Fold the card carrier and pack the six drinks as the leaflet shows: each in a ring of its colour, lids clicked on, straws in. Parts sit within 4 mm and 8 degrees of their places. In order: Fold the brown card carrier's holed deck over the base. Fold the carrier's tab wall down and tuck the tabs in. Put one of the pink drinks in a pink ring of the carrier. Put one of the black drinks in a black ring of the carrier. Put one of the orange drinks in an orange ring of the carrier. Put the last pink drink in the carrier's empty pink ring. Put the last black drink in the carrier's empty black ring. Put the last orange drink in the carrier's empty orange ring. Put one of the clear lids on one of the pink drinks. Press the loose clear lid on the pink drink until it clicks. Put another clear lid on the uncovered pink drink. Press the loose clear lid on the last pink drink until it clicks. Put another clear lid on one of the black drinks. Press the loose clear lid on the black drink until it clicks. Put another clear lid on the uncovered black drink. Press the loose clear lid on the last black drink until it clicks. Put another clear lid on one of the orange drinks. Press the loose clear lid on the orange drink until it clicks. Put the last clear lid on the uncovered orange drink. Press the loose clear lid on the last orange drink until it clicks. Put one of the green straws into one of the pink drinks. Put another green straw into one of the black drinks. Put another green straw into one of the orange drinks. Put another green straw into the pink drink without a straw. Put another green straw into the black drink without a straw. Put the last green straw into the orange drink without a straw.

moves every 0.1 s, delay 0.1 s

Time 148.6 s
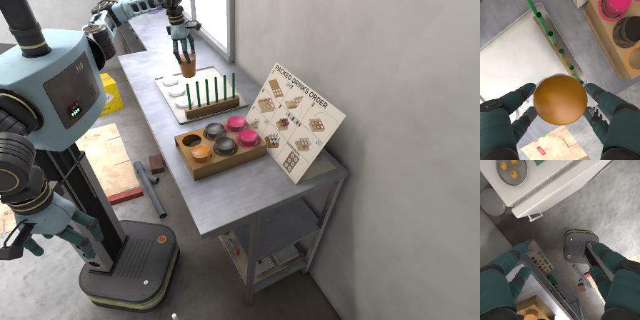C545 R415628320500600500400500505084t518450632i519550631m481550631r481450631e348606305 L445633532514599500486502401062t519539631i519462631m481461631r481540631e370601557

L509500424498506500500
L509499425499506500500
L508499425499506500500
L507500424499507500500
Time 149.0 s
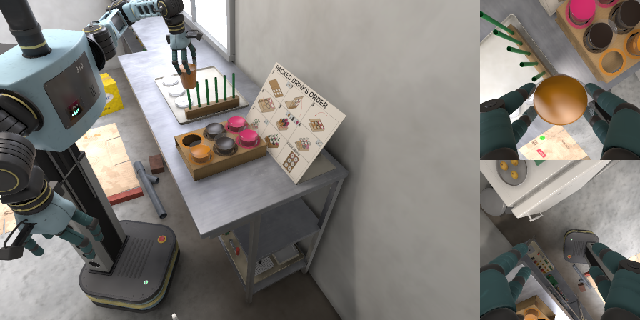C545 R415628320500600500400500505084t518450632i519550631m481550631r481450631e348606305 L448633509514599499480501402062t519539631i519462631m481461631r481540631e387599557

L507500424498507500500
L506500424498507500500e573493474
L504503425499506501500e572493468
L503510429499506500500e566493462
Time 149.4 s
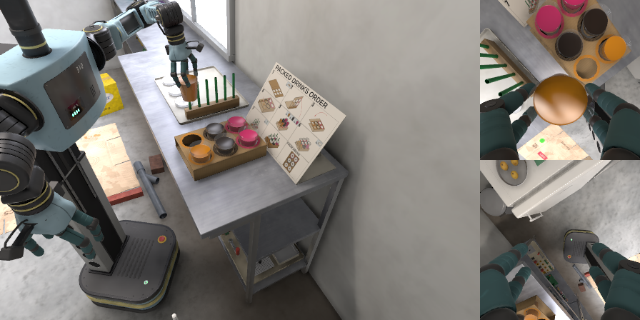C545 R415628320500600500400500505084t518450632i519550631m481550631r481450631e348606305 L451633485514599497473501404062t519539631i519462631m481461631r481540631e410597550

L502527442
L501545458499503500500
L499558476499502500500
L498561489
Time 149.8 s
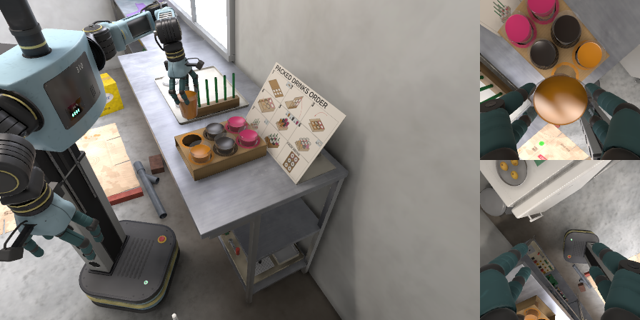C545 R415628320500600501400500505084t518450632i519550631m481550631r481450631e348606305 L452642468513599497469501405062t519539631i519462631m481461631r481540631e423599542

L497553497
L497541500
L497526500
hold
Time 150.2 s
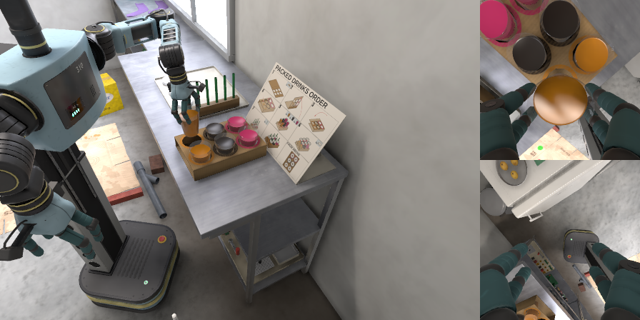C545 R415628320500600500400500505084t518450632i519550631m481550631r481450631e348606305 L452658466513599496469500405062t519539631i519462631m481461631r481540631e424604542

hold
hold
hold
hold
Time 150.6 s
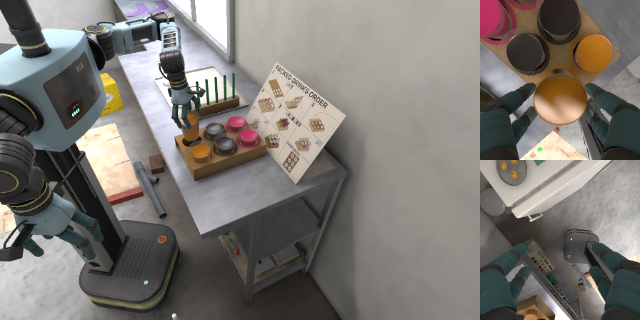C545 R415628320500600501400500505084t518450632i519550631m481550631r481450631e348606305 L452661466513599496468500405062t519539631i519462631m481461631r481540631e423605542

hold
hold
L499499502
hold
hold
L499499501
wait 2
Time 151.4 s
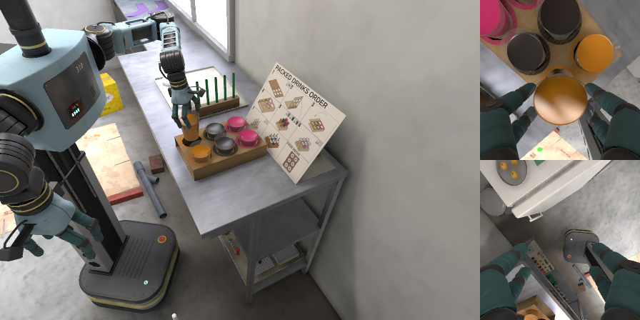C545 R415628320500600501400500505084t518450632i519550631m481550631r481450631e348606305 L452661466513599496468500405062t519539631i519462631m481461631r481540631e423605542

L499506500
L499515501
L499525501
L499533501
L498536501
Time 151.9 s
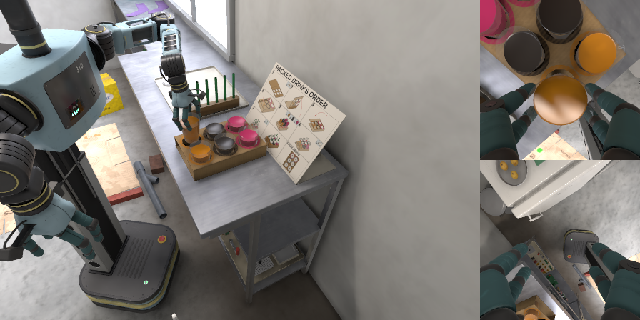C545 R415628320500600501400500505084t518450632i519550631m481550631r481450631e348606305 L452666466513599496468500405062t519539631i519462631m481461631r481540631e423607542

L498535501
L498529501
L498522501
L499513500
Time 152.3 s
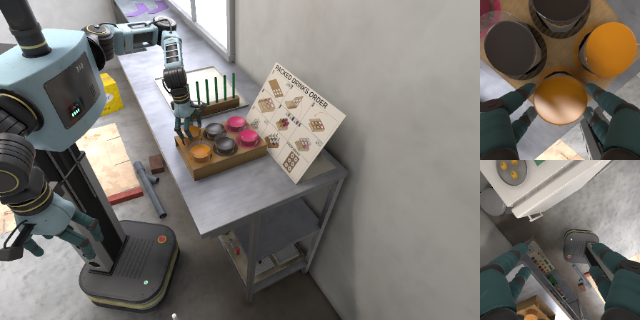C545 R415628320500600501400500505084t518450632i519550631m481550631r481450631e348606305 L452677466513599496468500405062t519539631i519462631m481461631r481540631e423611541

L499506500
hold
hold
hold
